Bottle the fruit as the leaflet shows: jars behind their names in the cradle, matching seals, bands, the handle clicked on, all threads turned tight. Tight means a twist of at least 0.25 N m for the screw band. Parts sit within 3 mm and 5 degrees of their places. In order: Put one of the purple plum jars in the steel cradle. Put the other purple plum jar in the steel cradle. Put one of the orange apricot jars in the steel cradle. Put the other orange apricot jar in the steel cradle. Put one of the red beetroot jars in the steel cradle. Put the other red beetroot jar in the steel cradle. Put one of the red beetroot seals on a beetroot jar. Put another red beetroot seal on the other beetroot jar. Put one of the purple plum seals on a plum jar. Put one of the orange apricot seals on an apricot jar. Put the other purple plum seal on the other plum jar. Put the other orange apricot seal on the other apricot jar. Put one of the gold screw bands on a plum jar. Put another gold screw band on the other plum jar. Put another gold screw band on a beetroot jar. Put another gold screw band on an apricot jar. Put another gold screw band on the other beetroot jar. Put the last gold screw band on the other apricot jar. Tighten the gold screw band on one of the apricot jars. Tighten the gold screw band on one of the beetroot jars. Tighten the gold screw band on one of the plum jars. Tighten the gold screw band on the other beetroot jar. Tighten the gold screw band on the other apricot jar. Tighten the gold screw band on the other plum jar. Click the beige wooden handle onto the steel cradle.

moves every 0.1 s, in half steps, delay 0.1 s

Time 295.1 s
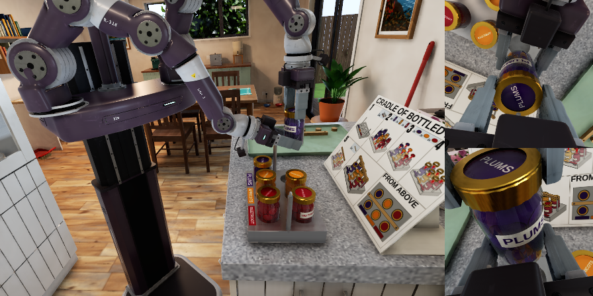C525 R553573415592538511512500401058e460494403 L549553415500600500478500597054e504449440

hold
L496498499500502500500
R490498500
R472498497
R450496493 L497496500498496499500
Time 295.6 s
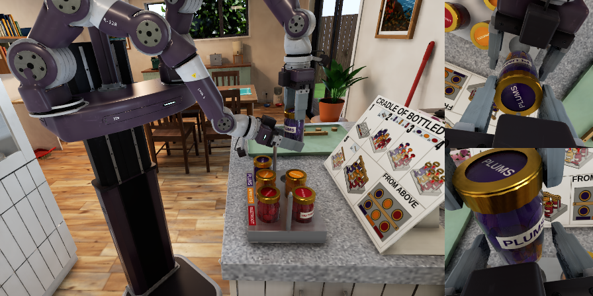C525 R553573415592538512513500401081e460494403 L549554415500600500479500598054e504449440

R427496491 L496510499498478499500
R407498488 L493528500500456500500
R396500485 L494550498500432500500
R395500487500500500500 L497570498500410500500
R427502491499500512500 L497576500500402500500
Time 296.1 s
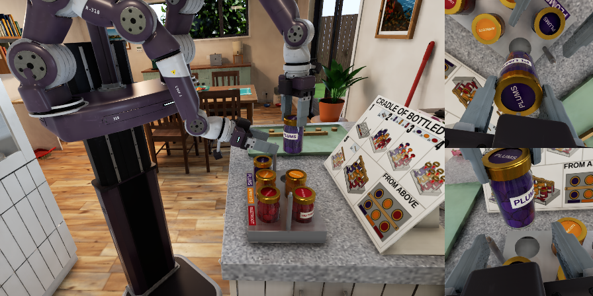C525 R532573413592538513514500401081e452487402 L549561415500600500448500586054e507453438

R459506495497500525500 L497572500498400499500
R464508495494500538500 L497562500498398499500
R455506494494500545500 L497550500500398500500
R450506493493500550500 L494534501500400500500
R450506493492500551500 L494522501498400499500
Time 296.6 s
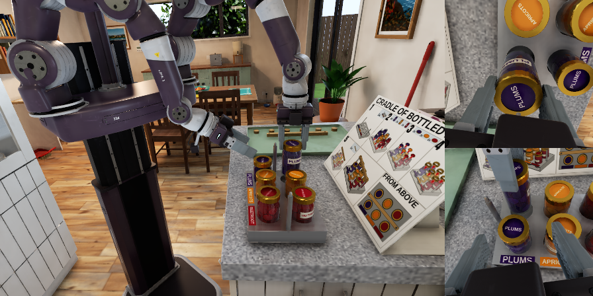C525 R518574411579561511514500401081e447475401 L549581415500600500400500506054e515465434

R448504493492500551500 L496524499498398499500
R448504493493500550500 L497528500499402502500
R450502493493500550500e512468501 L497532500499410502500e507516500
R448500493493500552500 L497530500500424500500
R448500493493500552500 L497522500500454500500
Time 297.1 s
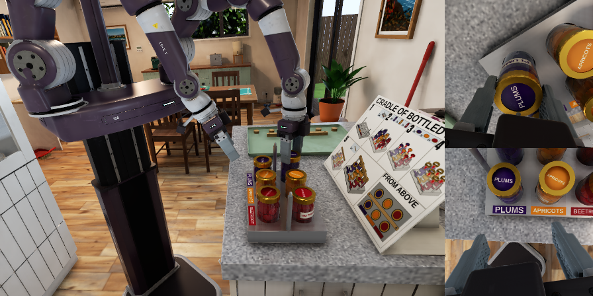C525 R505576409543590506514500401081e446463401 L549589415500600500436500423054e518472432

R448500493493500550500 L496510499500480500500
R452498494493500542500 L496500499
R462496497495500534500
R478498499496500519500
R491498498
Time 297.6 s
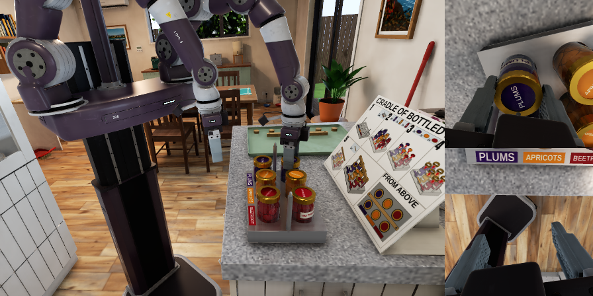C525 R492576407503600501514500401081e450462402 L549593415501600500454500411054e519475432

hold
hold
R497498500
L497496500500500500500
L497500500500500500513
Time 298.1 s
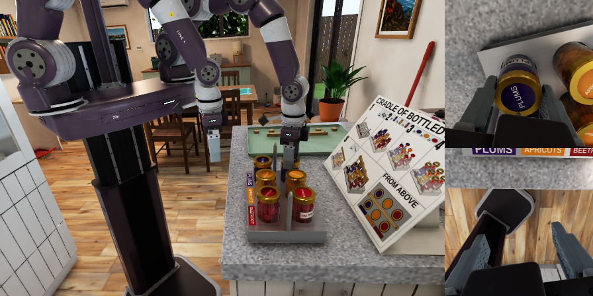C525 R492576407500600500514500401081e451462402 L549593415500600500454500411054e519475432

L497500500500502500500
hold
hold
R501498488502504501500 L498490499
R507496470502510501500 L497480500
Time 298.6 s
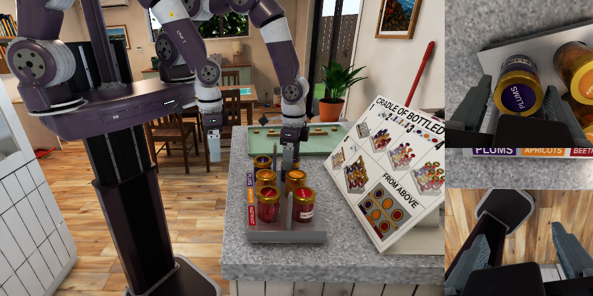C525 R492576407500600500514500401081e451462402 L549593415500600500453500412067e519475432

R516492445500516500500 L496462499500496500500
R524490421498524499500 L497438498500490500500
R524490418498526499500 L496428485500484500500
R519490434500520500500 L493436465500478500500
R511492458500512500500 L493454440500474500500
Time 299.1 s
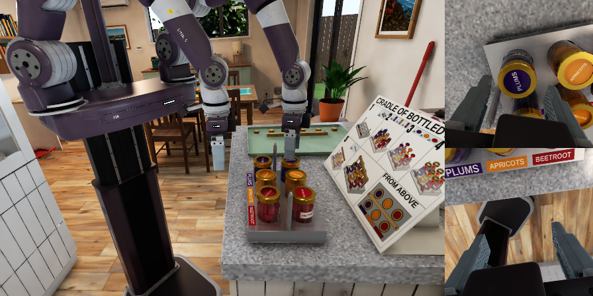C525 R497575391500600500497500400081e453463392 L549581414501600500460500408067e515466433

L493474415500472500500
R500498497 L493486402499474502500
R497498500498500499500 L492490400499474502500
R497498500 L494492411500476500500
L493494432498482499500
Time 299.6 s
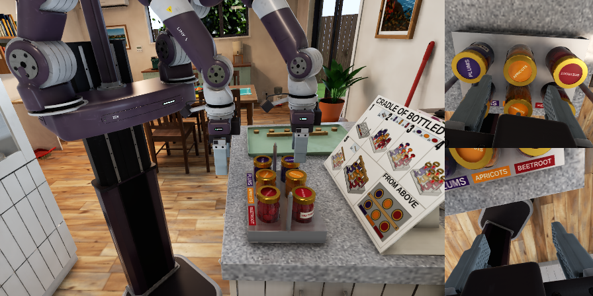C525 R499574386500600500491500400081e454463390 L548574391500600500484500401067e510467422

L495496459497490500500
L496496485
hold
hold
hold
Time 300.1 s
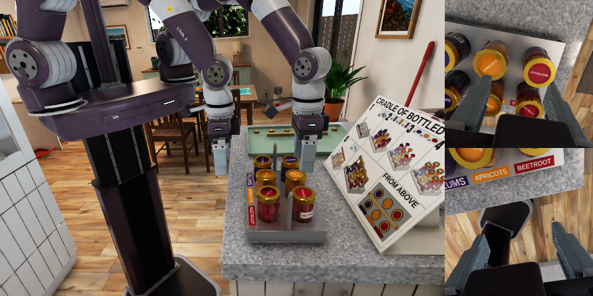C525 R499574386500600500491500400081e454463390 L547573381500600500493500400067e509470418

B498496500
B491486498
B483474496
B477466496
B476464496
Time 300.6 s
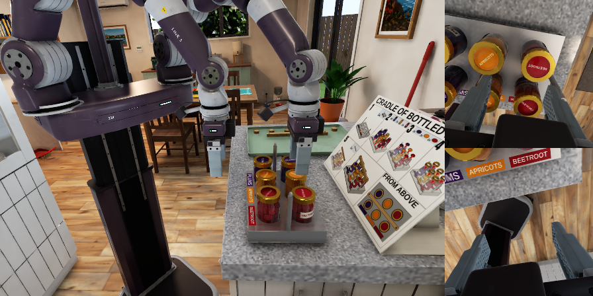C525 R494574384499600500491500400081e446463388 L542574379499600499492499400067e502469415

B481470496
B489483498
hold
hold
hold
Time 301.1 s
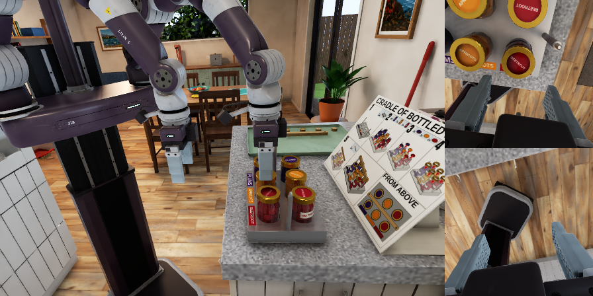C525 R475573379501600501490501401081e432463384 L523573373501600500491500400067e488470411

hold
hold
hold
R496498499
hold
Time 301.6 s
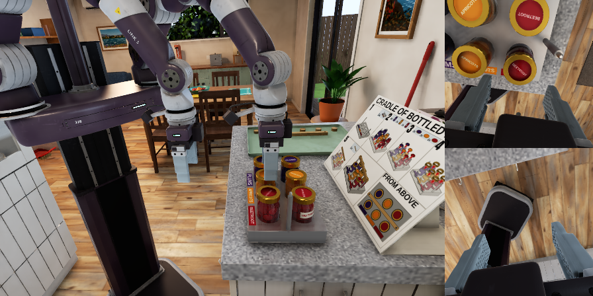C525 R476573379500600500490500401081e432463384 L525573374500600500491500400067e488469411

hold
R502500501500500497500 L500502503
R503500500498500486500 L494514501
R507500498496500475500 L494530498
R514502498497498463500 L495538496
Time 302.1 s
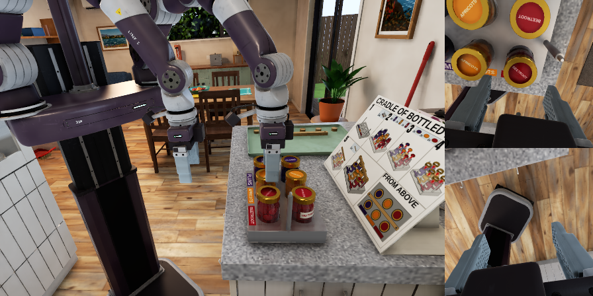C525 R478574379504600500490500401081e431463384 L526575374500600500491500400067e488471411

R522504497497498453500 L498538499
R525502496495500449500 L498524499
R524500498494502451500e487508500
R524498498495500449500e496518499
R523498500497500448500e503526500
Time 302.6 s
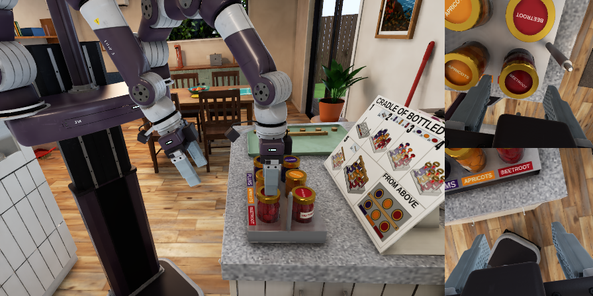C525 R485575378544590496490500400081e426462384 L525583374500600500491500400067e490476409

R521498498495500449500e506540499 Le501502498
R522496497494500448500
R521496496494500448500
R518494499495500449500 L499498502
R514496498496500455500
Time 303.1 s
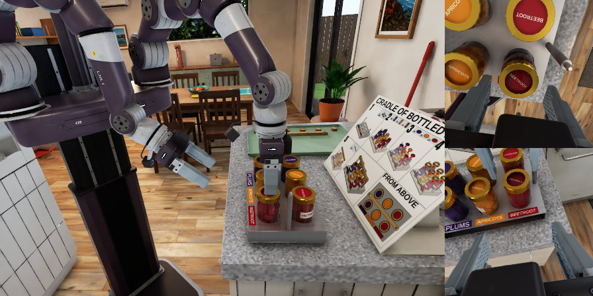C525 R491575377580560492491500400081e427473384 L525583374500600500491500400067e490476409

R508496499498500466500
R503498500499500482500
hold
R497498500
hold
